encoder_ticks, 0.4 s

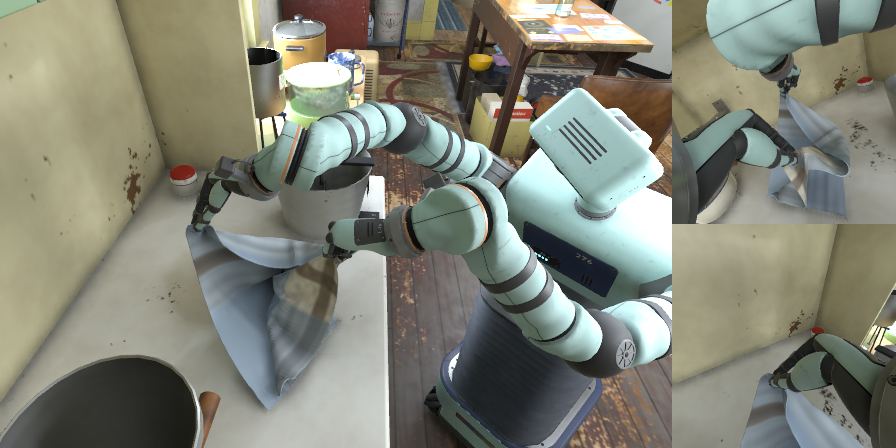R joints 152 47 -124 42 119 -105 163, 769 -349 220, 65 -11 -75, -20 -98 -3, 0, tips 13 34 106, 14 45 106, 5 38 54. L joints 122 10 -16 55 82 -96 55, 642 -179 201, -3 -45 -89, -79 56 -26, 0, tips 11 -33 106, 14 -44 106, 5 -38 54. Torso joints 52. Camera 928 146 625, -50 -57 -65, -76 65 1
3772,2587,639,2528,3403,849,3905,0,13,34,106,14,45,106,5,38,54,3435,2162,1863,2674,2977,955,2678,0,11,-33,106,14,-44,106,5,-38,54,52

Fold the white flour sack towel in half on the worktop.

3805,2630,648,2479,3332,918,3830,0,13,45,102,16,33,102,5,38,54,3514,2206,1760,2746,2993,991,2934,1,14,-46,101,16,-32,102,5,-37,53,52
